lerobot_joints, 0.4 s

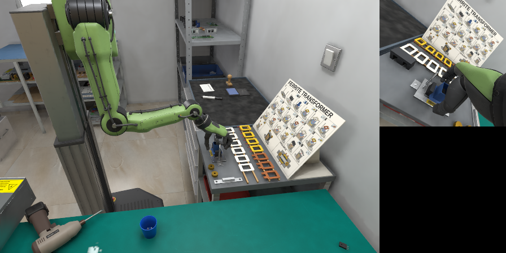R joints -2 9 98 -58 12, 479 -230 893, 2 -4 -100, 99 -15 2, 62, tips 15 8 124, 24 85 125, 7 85 125, -10 40 66. Torso joints 881. Base. Camera 159 -985 1519, 22 81 -54, 97 -26 -1
{"j1.pos": -2.4, "j2.pos": 9.1, "j3.pos": 98.2, "j4.pos": -58.3, "j5.pos": 11.7, "grip.pos": 64, "thumb_x.pos": 14.7, "thumb_y.pos": 8.3, "thumb_z.pos": 124.5, "index_x.pos": 23.6, "index_y.pos": 84.9, "index_z.pos": 125.4, "middle_x.pos": 6.9, "middle_y.pos": 84.7, "middle_z.pos": 125.2, "ring_x.pos": -10.1, "ring_y.pos": 40.4, "ring_z.pos": 65.6, "t1.pos": 880.7, "forward.pos": 0.0, "left.pos": 0.0, "turn_left.pos": 0.0}

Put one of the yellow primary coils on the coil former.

{"j1.pos": -2.1, "j2.pos": 9.4, "j3.pos": 101.7, "j4.pos": -62.1, "j5.pos": 11.8, "grip.pos": 64, "thumb_x.pos": 14.8, "thumb_y.pos": 8.3, "thumb_z.pos": 124.5, "index_x.pos": 23.6, "index_y.pos": 85.1, "index_z.pos": 125.4, "middle_x.pos": 6.8, "middle_y.pos": 84.6, "middle_z.pos": 125.1, "ring_x.pos": -10.1, "ring_y.pos": 39.6, "ring_z.pos": 65.3, "t1.pos": 880.7, "forward.pos": 0.0, "left.pos": 0.0, "turn_left.pos": 0.0}
